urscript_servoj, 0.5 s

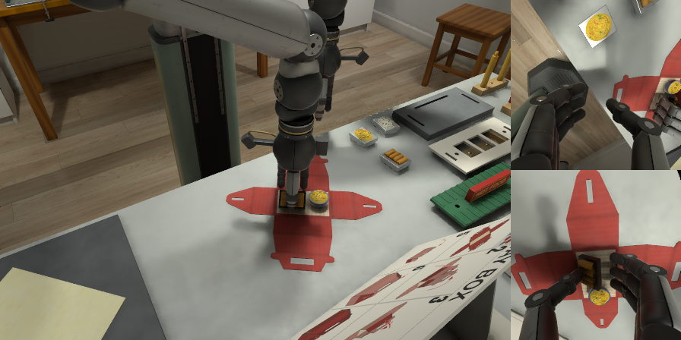R joints 96 16 -117 100 -65 0 30, 483 -62 31, 2 -2 -100, -80 60 -2, 38, tips 0 -27 142, 23 29 146, 0 29 146, -23 29 146. L joints 102 31 -116 143 -67 -18 -19, 335 111 83, 14 -10 -98, 80 -58 17, 30, tips 0 25 145, 23 -23 147, 0 -23 146, -23 -22 147. Torso joints 705. Base. Camera 921 -387 577, -65 36 -67, 51 86 -2
servoj([1.6778, 0.2792, -2.0358, 1.7476, -1.1375, 0.0086, 0.5176]) # right
rq_move(178) # right
set_thumb([0.000, -0.027, 0.142]) # right
set_index([0.023, 0.029, 0.146]) # right
set_middle([0.000, 0.029, 0.146]) # right
set_ring([-0.023, 0.029, 0.146]) # right
servoj([1.7800, 0.5365, -2.0228, 2.4892, -1.1626, -0.3228, -0.3308]) # left
rq_move(194) # left
set_thumb([0.000, 0.025, 0.145]) # left
set_index([0.023, -0.023, 0.147]) # left
set_middle([0.000, -0.023, 0.146]) # left
set_ring([-0.023, -0.022, 0.147]) # left
set_torso([0.705])
set_base([0.000, 0.000, 0.0000])

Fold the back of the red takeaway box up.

servoj([1.6935, 0.2919, -2.0215, 1.7608, -1.1488, 0.0326, 0.5157]) # right
rq_move(161) # right
set_thumb([0.000, -0.038, 0.145]) # right
set_index([0.023, 0.029, 0.147]) # right
set_ring([-0.023, 0.030, 0.146]) # right
servoj([1.7644, 0.4891, -2.0108, 2.4432, -1.1614, -0.3171, -0.3247]) # left
set_index([0.023, -0.024, 0.146]) # left
set_ring([-0.023, -0.023, 0.147]) # left
